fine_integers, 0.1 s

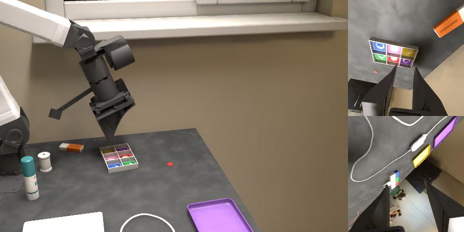R 309 -341 135, 68 35 -64, 9 83 55, 75. L 288 342 63, 34 6 -94, -20 98 -1, 37. Camera 326 -575 516, 13 90 -41, 99 -14 1
30935,-34143,13549,3824,23304,6598,7500,28797,34201,6342,-2866,27703,388,3747

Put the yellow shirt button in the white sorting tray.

30928,-34152,13535,3833,23306,6598,7500,28233,34095,9973,-2863,27671,392,5849
